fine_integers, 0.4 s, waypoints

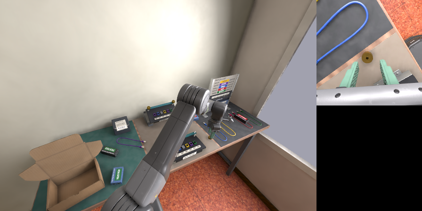R 332 -628 51, 0 0 -100, -85 52 0, 44. Base. Camera -88 -39 731, 75 -33 -57, -40 -92 0
33202,-62801,5112,-15316,27383,19,4381,0,0,0

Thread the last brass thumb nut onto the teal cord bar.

33270,-63515,1568,-14498,27904,-26,4381,-1,-20,0
